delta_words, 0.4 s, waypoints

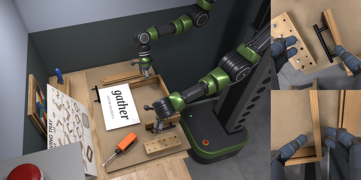R 28 977 931, -3 100 9, -28 -9 95, 32, tips 0 -25 145, 12 24 147, -12 24 146. L 90 973 590, -9 100 -1, 25 3 97, 68, tips 0 43 146, 12 -42 147, -12 -42 147. Base. Camera 1951, -2 77 64, 100 3 0

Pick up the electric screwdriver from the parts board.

R right 1 up 1 away 1 open 1t500500500i500499500m500500500 L right 2 up 2 away 1 open 1t500500500i500499500m500500500 B525511464
